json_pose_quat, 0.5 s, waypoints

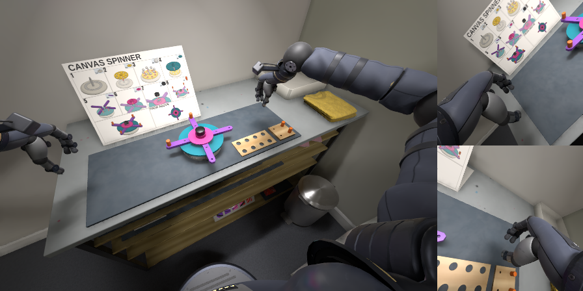R 611 -372 1002, 1 0 -100, 99 -10 1, 23, tips 15 28 125, 24 66 126, 7 66 126, -10 40 66, -22 39 59. L 489 261 1035, 0 0 -100, -99 12 0, 49, tips 15 -15 125, 24 -79 125, 7 -79 126, -10 -41 66, -21 -39 59. Base. Camera 125 -25 1360, 64 -22 -74, -32 -95 0
{"right": {"position": [0.611, -0.372, 1.002], "rotation": [0.003, 0.742, 0.670, 0.003], "gripper": 0.023, "thumb": [0.015, 0.028, 0.125], "index": [0.024, 0.066, 0.126], "middle": [0.007, 0.066, 0.126], "ring": [-0.010, 0.040, 0.066], "little": [-0.022, 0.039, 0.059]}, "left": {"position": [0.489, 0.261, 1.035], "rotation": [0.001, 0.662, -0.750, 0.002], "gripper": 0.049, "thumb": [0.015, -0.015, 0.125], "index": [0.024, -0.079, 0.125], "middle": [0.007, -0.079, 0.126], "ring": [-0.010, -0.041, 0.066], "little": [-0.021, -0.039, 0.059]}, "base": [0.000, 0.000, 0.000]}

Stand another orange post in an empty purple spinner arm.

{"right": {"position": [0.578, -0.473, 0.980], "rotation": [0.000, 0.779, 0.628, -0.001], "thumb": [0.015, 0.028, 0.124], "middle": [0.006, 0.066, 0.125], "little": [-0.021, 0.039, 0.059]}, "left": {"index": [0.024, -0.078, 0.125], "little": [-0.021, -0.040, 0.059]}}
